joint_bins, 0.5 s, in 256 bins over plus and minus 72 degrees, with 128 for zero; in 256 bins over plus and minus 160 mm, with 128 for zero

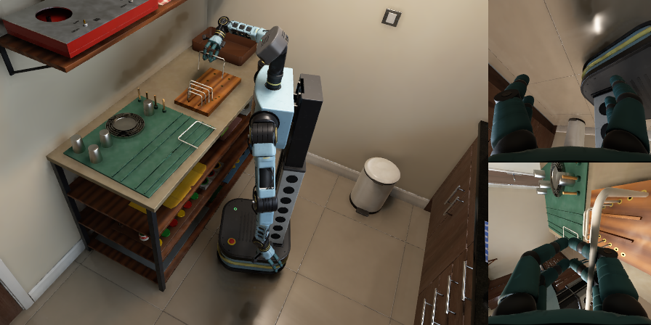R joints 84 100 -86 78 -31 90 -91, 389 -480 1081, 30 78 -54, -21 -50 -84, 0, tips 18 -8 130, 19 5 130, -19 7 130, -19 -7 130. L joints -12 32 -76 42 -121 17 -22, -64 327 450, -31 -5 -95, 70 -68 -19, 112, tips 19 66 131, 19 -66 131, -19 -66 131, -19 66 131. Torso joints 716. Base. Camera 153 1289 2128, -1 -70 -72, -99 -8 10

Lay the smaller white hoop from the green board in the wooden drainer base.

128 127 145 136 90 137 144 0 128 129 128 128 128 128 128 128 128 128 128 128 128 128 128 128 128 128 128 255 128 128 128 128 128 128 128 128 128 128 128 128 128 128 128 128
